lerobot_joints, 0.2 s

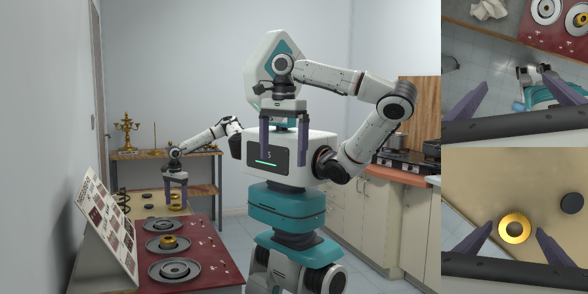R joints 74 127 -99 104 -85 66 -37, 123 -635 30, 0 0 -100, 21 -98 0, 102. L joints 159 44 -110 108 -36 105 -118, 286 200 415, 0 1 -100, 0 -100 -1, 128. Torso joints 390. Base. Camera 1086 923 638, -61 -77 -18, -78 62 -1
{"right_j1.pos": 73.8, "right_j2.pos": 127.3, "right_j3.pos": -99.4, "right_j4.pos": 103.8, "right_j5.pos": -85.4, "right_j6.pos": 66.3, "right_j7.pos": -37.4, "right_grip.pos": 80, "left_j1.pos": 159.0, "left_j2.pos": 44.4, "left_j3.pos": -110.4, "left_j4.pos": 107.9, "left_j5.pos": -36.1, "left_j6.pos": 105.2, "left_j7.pos": -118.1, "left_grip.pos": 100, "t1.pos": 390.1, "forward.pos": 0.0, "left.pos": 0.0, "turn_left.pos": 0.0}

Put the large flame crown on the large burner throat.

{"right_j1.pos": 75.0, "right_j2.pos": 127.0, "right_j3.pos": -100.9, "right_j4.pos": 103.6, "right_j5.pos": -86.3, "right_j6.pos": 65.8, "right_j7.pos": -37.2, "right_grip.pos": 80, "left_j1.pos": 159.0, "left_j2.pos": 44.5, "left_j3.pos": -110.5, "left_j4.pos": 108.0, "left_j5.pos": -36.1, "left_j6.pos": 105.1, "left_j7.pos": -118.1, "left_grip.pos": 100, "t1.pos": 390.7, "forward.pos": 0.0, "left.pos": 0.0, "turn_left.pos": 0.0}
